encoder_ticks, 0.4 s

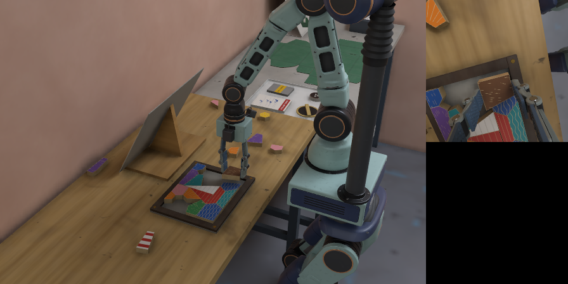R joints -8 9 8 141 -3 30 -72, 311 76 67, 0 0 -100, -100 0 0, 54. Torso joints 368. Base. Camera -299 1390 1086, 39 -75 -54, -89 -46 -1
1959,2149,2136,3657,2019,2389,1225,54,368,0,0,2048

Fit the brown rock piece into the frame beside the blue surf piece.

1961,2164,2134,3663,2014,2369,1220,48,368,0,0,2048
